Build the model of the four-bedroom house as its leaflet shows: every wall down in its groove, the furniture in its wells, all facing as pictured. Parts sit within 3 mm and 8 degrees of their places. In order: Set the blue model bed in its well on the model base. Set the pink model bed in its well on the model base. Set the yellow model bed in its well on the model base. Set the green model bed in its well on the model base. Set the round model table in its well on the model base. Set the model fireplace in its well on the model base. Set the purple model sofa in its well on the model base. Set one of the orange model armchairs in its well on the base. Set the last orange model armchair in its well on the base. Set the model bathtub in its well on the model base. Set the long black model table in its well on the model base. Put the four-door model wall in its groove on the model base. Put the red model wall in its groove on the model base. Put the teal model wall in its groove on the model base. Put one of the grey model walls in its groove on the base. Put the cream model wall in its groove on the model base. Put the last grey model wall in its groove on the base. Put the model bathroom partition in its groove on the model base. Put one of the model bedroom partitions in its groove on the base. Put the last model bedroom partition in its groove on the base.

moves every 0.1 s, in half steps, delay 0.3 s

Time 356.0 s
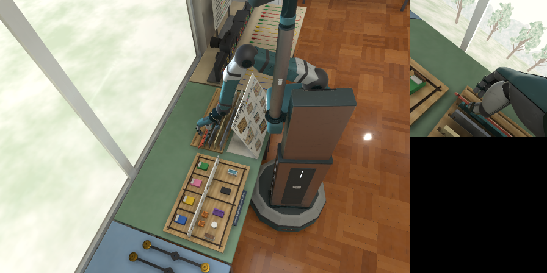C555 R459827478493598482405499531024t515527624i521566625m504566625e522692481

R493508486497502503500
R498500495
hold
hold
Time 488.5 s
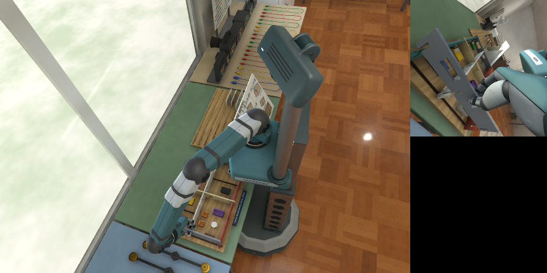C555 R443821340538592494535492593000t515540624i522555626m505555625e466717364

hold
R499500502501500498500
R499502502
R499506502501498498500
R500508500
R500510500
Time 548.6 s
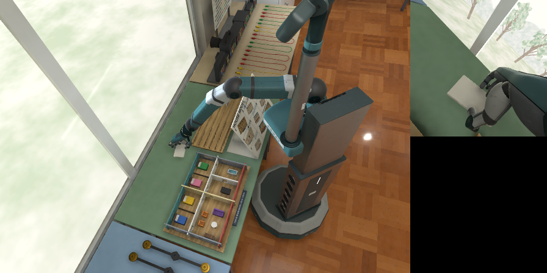C555 R423841471505599489403507523036t515513612i516581612m506545563e507723467

R553496593478558484500
R555496591478558484500
R554494590478560484500
R555494589481560485500
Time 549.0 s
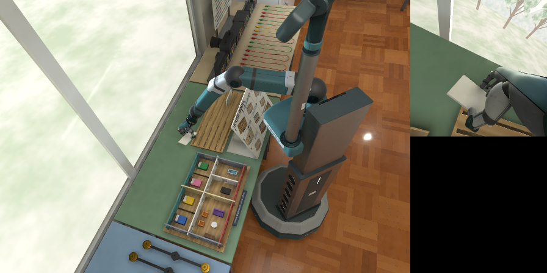C555 R434840489507594468423525558036t515513612i516581612m506545563e510716478

R556494590482560486500
R555496589482560486500
R556496586483562485500
R557496585483562485500
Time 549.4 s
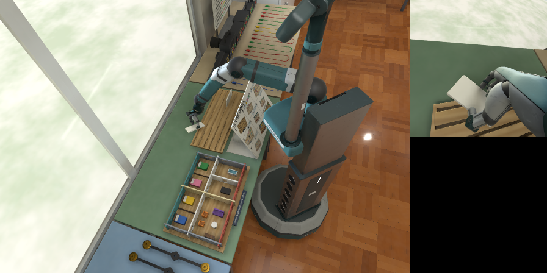C555 R445838507499588452458543580036t515513612i516581612m506545563e514713489

R557494585485562487500
R555494581486558485500
R549494574487552487500
R541496560491544489500
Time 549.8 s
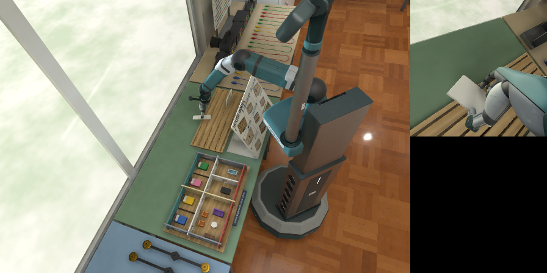C555 R457837525483582446502555583036t515513612i516581612m506545563e519712499

R530498543494534492500
R521498527495522494500
R511498514498510497500
hold
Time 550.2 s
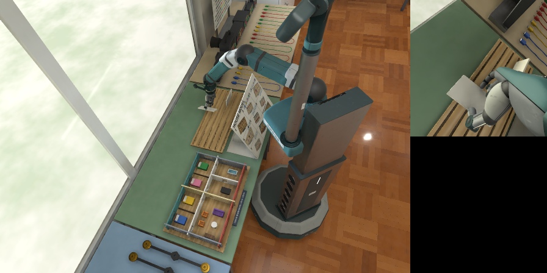C555 R466836539471580448536560571036t515513612i516581612m506545563e524712508

R500500500
R500500500500500500500
R500500500 B499500501
B491500511
B478499528
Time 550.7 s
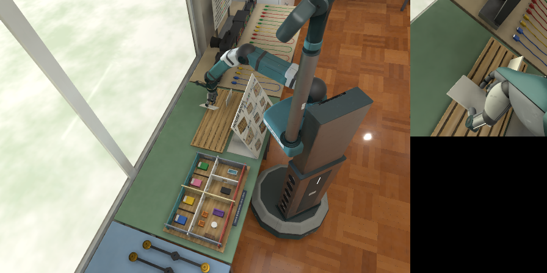C555 R468836542468580449542560568036t515513612i516581612m506545563e525713510

R500496493 B464499546
B456498555
R499498496 B455498556
B462498549
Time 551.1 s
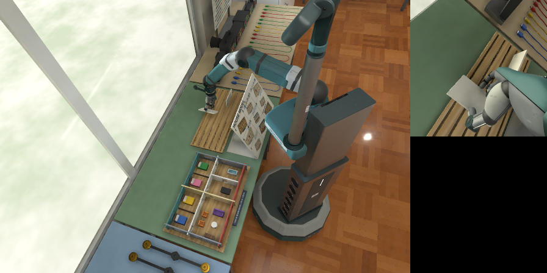C555 R465836529471580447539560570036t515513612i516581612m506545563e524713504

B474499532
R501502506 B490500515
R500502509 B507500511
B522500524
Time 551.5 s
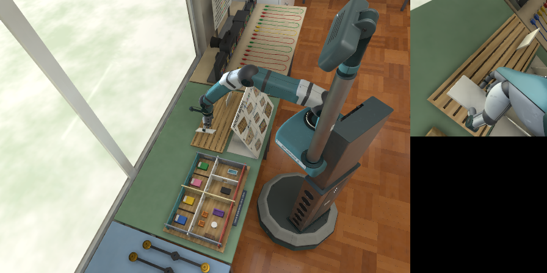C555 R462836491480580443527560575036t515513612i516581612m506545563e524713475

B535501542
B546502557
R499500496 B553503565
B557503569
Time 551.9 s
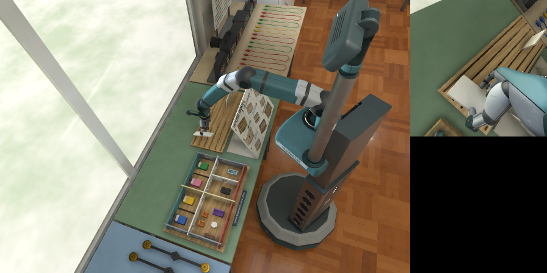C555 R456836487483580442523560576036t515513612i516581612m506545563e521713472

R499500498t499505499i500495500 B557503569
B553503564
B546502555
B535502542
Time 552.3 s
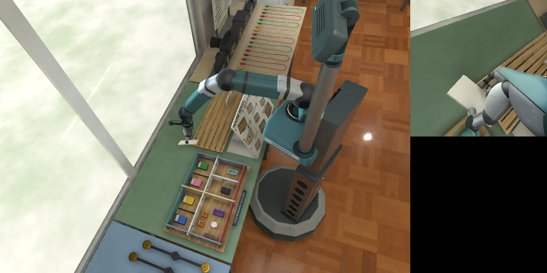C555 R432836474494580440508560579036t515513612i516581612m506545563e500713471

R502498502t500506499i501493499 B521501526
hold
R504496504
R502498504t500507499
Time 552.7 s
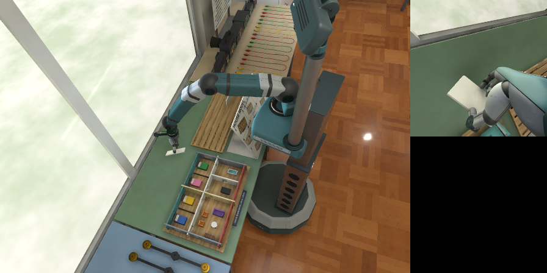C555 R415836460504580440496560580036t515513612i515581613m506545563e481713467

hold
hold
hold
hold
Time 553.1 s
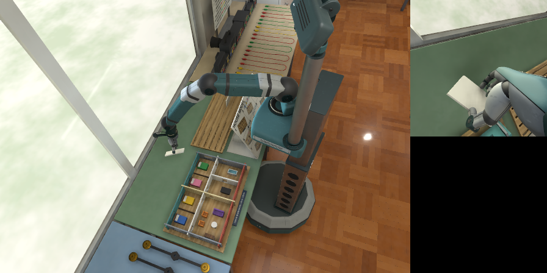C555 R415836460504580440496560580035t515513612i515581613m506545563e480713467

R511500516500512496500
R521502533500528490500
R534504553501542486500
R542504564501552482500
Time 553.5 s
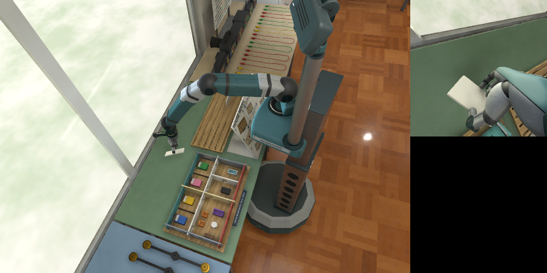C555 R415836460503580440497560580035t515513612i515581613m506545563e480713467

R547506572503558480500
R549506572503560478500
R549504570505560478500
R549504568507560478500
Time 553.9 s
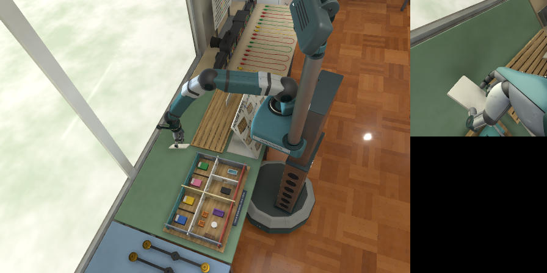C555 R422837472492581441530558576035t515513612i515581613m506545563e480712473

R547504568507560476500
R545504568509558476500
R545504566509558476500
R544504564511558476500
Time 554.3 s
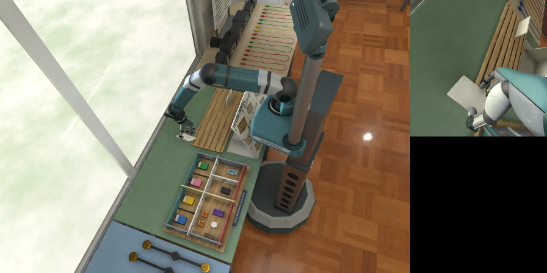C555 R433838488481585451569547555035t515513612i515581613m506545563e482711482

R542504564511558474500
R542506564511556474500
R540504565513556473500
R540504565513554471500
